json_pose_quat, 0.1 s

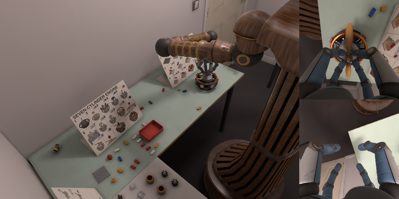R 529 -360 928, 0 0 -100, 77 64 0, 83, tips 0 -51 178, 52 0 179, 0 51 178, -52 0 179. L 537 -7 942, -2 1 -100, 42 91 0, 38, tips 0 29 179, 28 0 179, 0 -29 178, -28 0 179. Base. Camera -408 981 1965, 64 -32 -70, -52 -85 -9
{"right": {"position": [0.529, -0.360, 0.928], "rotation": [0.000, 0.427, 0.904, -0.002], "gripper": 0.083, "thumb": [0.000, -0.051, 0.178], "index": [0.052, 0.000, 0.179], "middle": [0.000, 0.051, 0.178], "ring": [-0.052, 0.000, 0.179]}, "left": {"position": [0.537, -0.007, 0.942], "rotation": [0.010, -0.217, -0.976, -0.002], "gripper": 0.038, "thumb": [0.000, 0.029, 0.179], "index": [0.028, 0.000, 0.179], "middle": [0.000, -0.029, 0.178], "ring": [-0.028, 0.000, 0.179]}, "base": [0.000, 0.000, 0.000]}

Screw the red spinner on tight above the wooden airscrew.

{"right": {"middle": [0.000, 0.050, 0.178]}, "left": {"position": [0.537, -0.007, 0.947], "thumb": [0.000, 0.030, 0.179], "index": [0.030, 0.000, 0.179], "middle": [0.000, -0.030, 0.178], "ring": [-0.029, 0.000, 0.179]}}
